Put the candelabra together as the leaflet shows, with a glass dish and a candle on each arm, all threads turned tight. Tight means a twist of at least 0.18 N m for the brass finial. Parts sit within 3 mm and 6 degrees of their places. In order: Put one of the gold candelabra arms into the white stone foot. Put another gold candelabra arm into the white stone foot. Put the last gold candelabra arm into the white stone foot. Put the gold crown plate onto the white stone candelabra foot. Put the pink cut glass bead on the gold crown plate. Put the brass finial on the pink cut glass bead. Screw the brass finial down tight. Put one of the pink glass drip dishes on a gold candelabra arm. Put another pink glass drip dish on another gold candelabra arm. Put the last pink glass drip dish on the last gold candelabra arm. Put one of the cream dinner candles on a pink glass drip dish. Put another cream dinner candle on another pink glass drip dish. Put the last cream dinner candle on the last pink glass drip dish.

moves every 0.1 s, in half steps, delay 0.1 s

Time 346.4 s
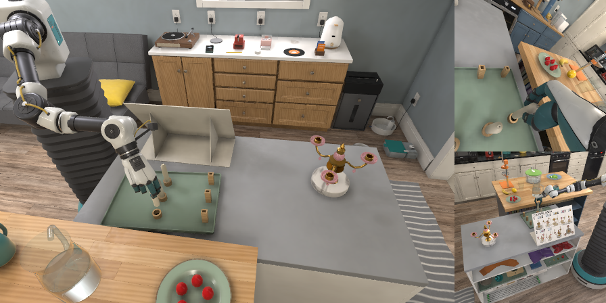C541 R433660388500600500562500422012t515534624i524560625m507561625r490542556l478542551e339612432

R541418558
R541416558500498500500
R540418556
R536424549
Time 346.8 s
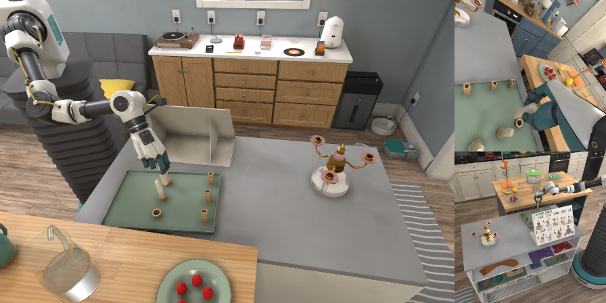C541 R442644399500600500563500422012t515534625i524560625m507561625r490543556l478542551e347612436

R530436544
R521454532
R514468523
R506482511
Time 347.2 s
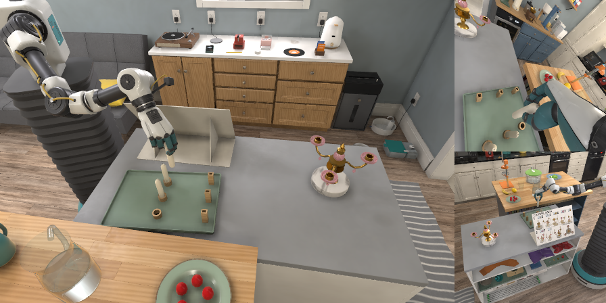C541 R447633406500600500563500422012t515534625i524560625m507561625r490543556l478542551e357612444

R499490504
hold
hold
hold
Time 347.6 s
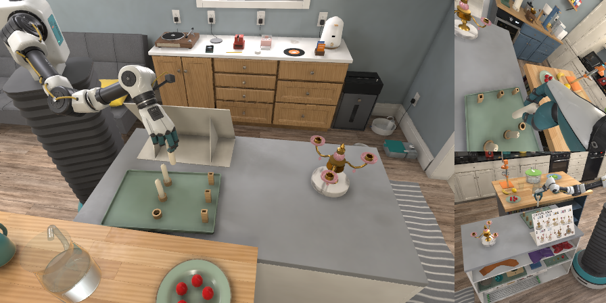C541 R448632408500600500563500422012t515534625i524560625m507561625r490543556l478542551e359612446

hold
B503503496
B508508490
B514514483
B519520476
